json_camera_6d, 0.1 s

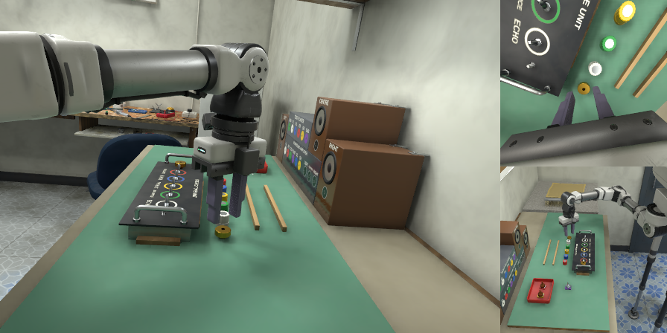R -41 73 494, -12 96 27, 70 -11 71, 35. Base. Camera 272, 12 -95 -27
{"arm": {"position": [-0.041, 0.073, 0.494], "rotation": [-0.703, -0.273, 0.657, 0.701, -0.108, 0.705], "gripper": 0.035}, "base": [0.000, 0.000, 0.000]}

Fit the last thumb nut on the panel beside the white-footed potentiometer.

{"arm": {"position": [-0.042, 0.079, 0.495], "rotation": [-0.703, -0.273, 0.657, 0.701, -0.108, 0.705], "gripper": 0.035}, "base": [0.000, 0.000, 0.000]}
